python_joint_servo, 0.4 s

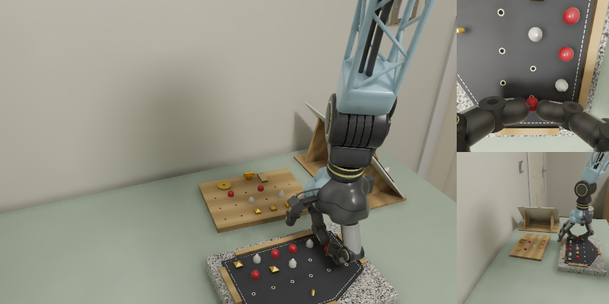R joints 17 43 -8 116 20 18 -28, 604 -233 57, 6 -1 -100, 97 -23 6, 7, tips 0 -17 158, 30 95 176, 0 14 160, -30 95 176. Torso joints 594. Camera 204 274 640, 71 -49 -52, -57 -82 0
arm.servo_j([0.295, 0.755, -0.139, 2.032, 0.343, 0.317, -0.481])
arm.gripper.move(0.007)
arm.move_thumb(0.000, -0.017, 0.158)
arm.move_index(0.030, 0.095, 0.176)
arm.move_middle(0.000, 0.014, 0.160)
arm.move_ring(-0.030, 0.095, 0.176)
torso.move(0.594)

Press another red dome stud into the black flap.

arm.servo_j([0.307, 0.787, -0.124, 2.023, 0.348, 0.290, -0.486])
arm.gripper.move(0.000)
arm.move_thumb(0.000, -0.004, 0.150)
arm.move_middle(0.000, -0.005, 0.149)
arm.move_ring(-0.030, 0.094, 0.176)
